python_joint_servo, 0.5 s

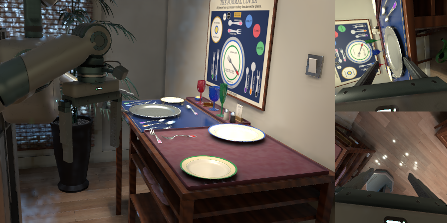R joints 109 105 -79 130 -74 115 -102, 275 -550 222, 0 0 -100, -77 -64 0, 128. L joints 96 115 -136 131 -46 -28 26, 434 559 65, 95 7 -29, -29 -2 -96, 91. Torso joints 655. Base. Camera 305 -1358 532, 17 95 -26, 98 -17 4
right.servo_j([1.895, 1.834, -1.381, 2.262, -1.300, 2.007, -1.787])
right.gripper.move(0.128)
left.servo_j([1.677, 2.015, -2.369, 2.289, -0.804, -0.496, 0.452])
left.gripper.move(0.091)
torso.move(0.655)
base.move(0.000, 0.000, 0.000)

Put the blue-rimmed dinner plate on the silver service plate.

left.servo_j([1.540, 1.920, -2.202, 2.389, -0.625, -0.599, 0.347])
